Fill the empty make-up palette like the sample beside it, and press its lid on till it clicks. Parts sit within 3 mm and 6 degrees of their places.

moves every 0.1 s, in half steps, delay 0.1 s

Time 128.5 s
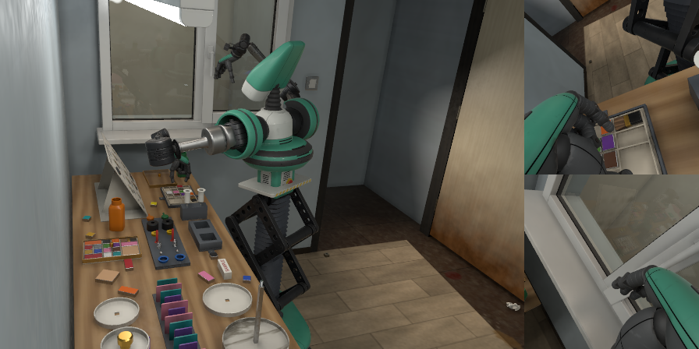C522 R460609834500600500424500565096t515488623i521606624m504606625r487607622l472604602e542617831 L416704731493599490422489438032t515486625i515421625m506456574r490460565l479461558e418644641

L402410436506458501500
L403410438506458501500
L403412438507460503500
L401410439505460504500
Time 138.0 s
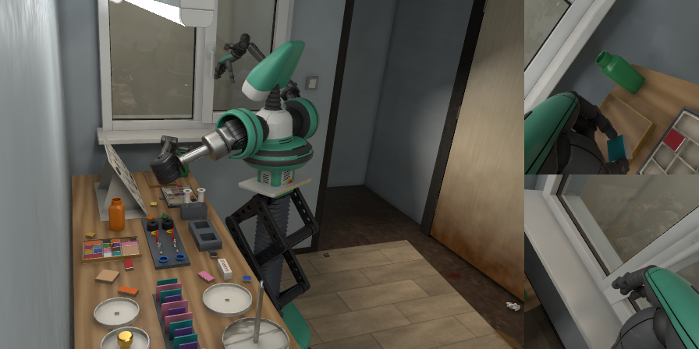C522 R460609834500600500424500565096t515488623i521606624m504606625r487607622l472604602e542617831 L405709768484597517499517402013t516473624i516434625m507455563r490458556l478459551e419666652

B500498506
B500494517
B500490532
B500486544
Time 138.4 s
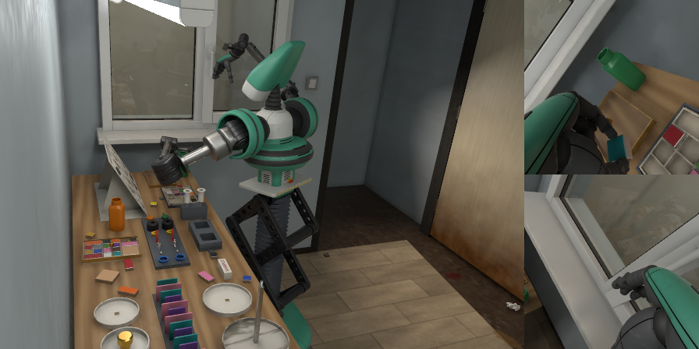C522 R456609832500600501422500562096t515488623i521606624m504606625r487607622l472604602e538617834 L404709764484597517503517402013t516473624i516434625m507455563r490458556l478459551e423666649

B500482556
B500479565
B500476573
B500475579
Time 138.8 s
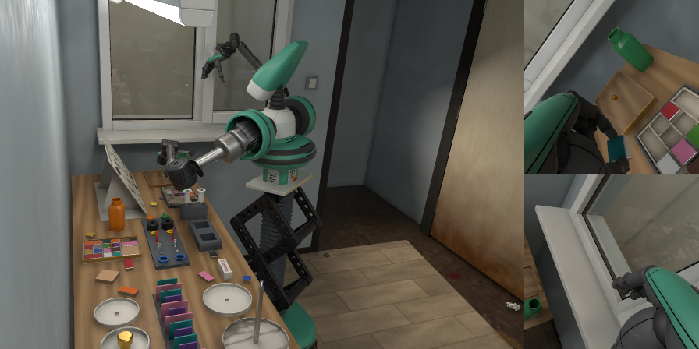C522 R442609825500600500412500548096t515488623i521606624m504606625r487607622l472604602e523617841 L402709749481597514520517404013t516473624i516434625m507455563r490458556l478459551e441666639

B500473583
B501474584
B501473582
B501475579
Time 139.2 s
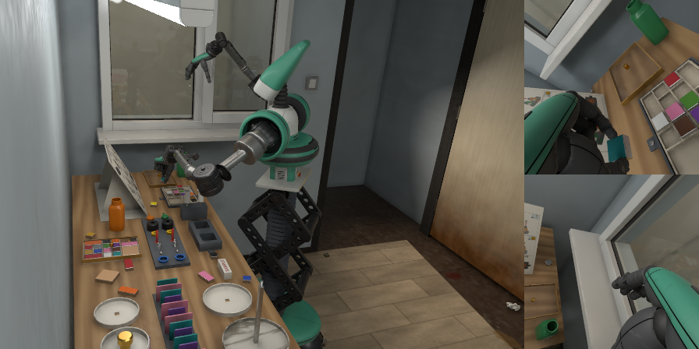C522 R425609812500600500403500526096t515488623i521606624m504606625r487607622l472604602e500617845 L404709729478597509542517411013t516473624i516434625m507455563r490458556l478459551e467665631

B500476573
B500479565
B500482556
B500486545
